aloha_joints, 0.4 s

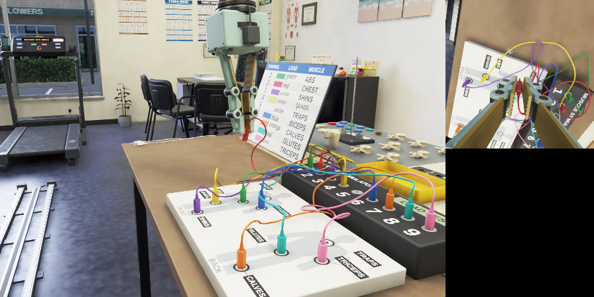R joints 22 43 99 -13 35 66, 783 -347 957, 2 -14 -99, 98 22 -1, 12. Torso joints 164. Base. Camera 454 -1122 1117, 33 91 -25, 94 -34 0
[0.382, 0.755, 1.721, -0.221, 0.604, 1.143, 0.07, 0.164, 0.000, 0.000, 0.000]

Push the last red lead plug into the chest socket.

[0.342, 0.770, 1.795, -0.827, 0.496, 1.743, 0.00, 0.164, 0.000, 0.000, 0.000]
